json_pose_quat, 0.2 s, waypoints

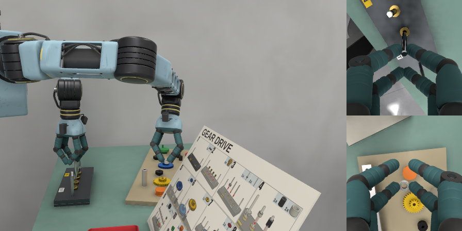R 423 -370 139, -30 -23 -93, -60 80 0, 11, tips 19 -14 131, 19 13 131, -19 14 131, -19 -14 131. L 227 -139 114, 0 0 -100, 53 -85 0, 2, tips 19 9 130, 19 -9 130, -19 -6 129, -19 5 129. Base. Camera -170 -998 424, 69 70 -17, 72 -70 3
{"right": {"position": [0.423, -0.370, 0.139], "rotation": [0.184, 0.312, -0.930, 0.061], "gripper": 0.011, "thumb": [0.019, -0.014, 0.131], "index": [0.019, 0.013, 0.131], "middle": [-0.019, 0.014, 0.131], "ring": [-0.019, -0.014, 0.131]}, "left": {"position": [0.227, -0.139, 0.114], "rotation": [0.001, -0.961, -0.275, 0.000], "gripper": 0.002, "thumb": [0.019, 0.009, 0.130], "index": [0.019, -0.009, 0.130], "middle": [-0.019, -0.006, 0.129], "ring": [-0.019, 0.005, 0.129]}, "base": [0.000, 0.000, 0.000]}

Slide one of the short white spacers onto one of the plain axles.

{"right": {"position": [0.424, -0.370, 0.139], "rotation": [0.183, 0.311, -0.931, 0.060], "gripper": 0.012, "index": [0.019, 0.014, 0.131], "middle": [-0.019, 0.013, 0.130], "ring": [-0.019, -0.013, 0.130]}, "left": {"position": [0.228, -0.137, 0.107], "gripper": 0.000, "thumb": [0.019, 0.000, 0.127], "index": [0.019, 0.006, 0.123], "middle": [-0.019, 0.004, 0.124], "ring": [-0.019, -0.005, 0.124]}}
